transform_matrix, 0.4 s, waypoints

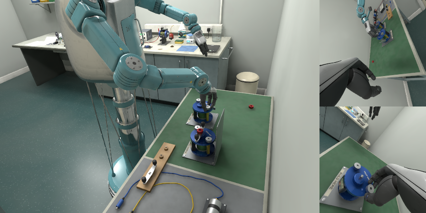R 479 -138 101, 0 -1 -100, 56 83 -1, 24, tips 15 28 124, 24 68 125, 6 66 124. L 459 298 210, 31 14 -94, -42 91 0, 11, tips 16 -28 124, 16 -65 125, 6 -43 74. Base. Camera 458 -999 656, -20 82 -53, 98 18 -9
right matrix: -0.829 0.559 0.005 0.479 0.559 0.829 -0.010 -0.138 -0.009 -0.006 -1.000 0.101; gripper: 0.024; thumb: 0.015 0.028 0.124; index: 0.024 0.068 0.125; middle: 0.006 0.066 0.124
left matrix: -0.853 -0.421 0.310 0.459 -0.395 0.907 0.144 0.298 -0.342 0.001 -0.940 0.210; gripper: 0.011; thumb: 0.016 -0.028 0.124; index: 0.016 -0.065 0.125; middle: 0.006 -0.043 0.074
base: 0.000 0.000 0.000

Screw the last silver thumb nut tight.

right matrix: -0.999 0.040 0.005 0.479 0.040 0.999 -0.004 -0.138 -0.005 -0.003 -1.000 0.102; gripper: 0.027; thumb: 0.015 0.026 0.124; index: 0.024 0.067 0.125; middle: 0.007 0.068 0.125
left matrix: -0.853 -0.420 0.310 0.459 -0.395 0.907 0.144 0.298 -0.341 0.000 -0.940 0.211; index: 0.015 -0.065 0.125
